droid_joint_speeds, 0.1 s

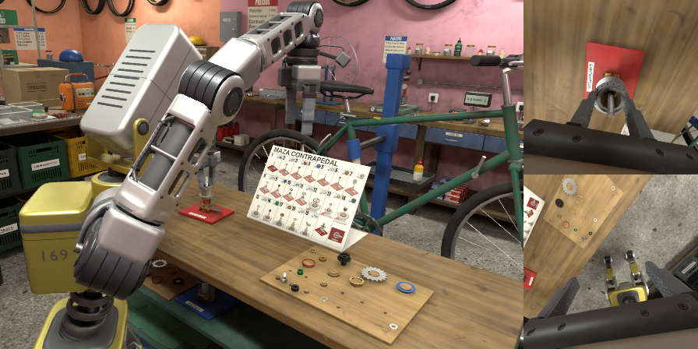R joints 150 -12 -132 38 -16 112 -138, 403 26 497, 0 0 -100, 0 -100 0, 110. L joints 68 91 -69 50 -89 90 90, 267 724 130, 0 0 -100, 76 65 0, 47. Torso joints 405. Base. Camera 141 -812 661, 21 93 -31, 98 -21 3

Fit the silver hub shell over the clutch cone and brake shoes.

[0.00, 0.00, 0.00, 0.00, 0.00, 0.00, 0.00, 0.00, -0.04, 0.00, -0.04, 0.01, 0.05, -0.06, 0.00, 0.67, 0.000, 0.000, 0.000, 0.00]
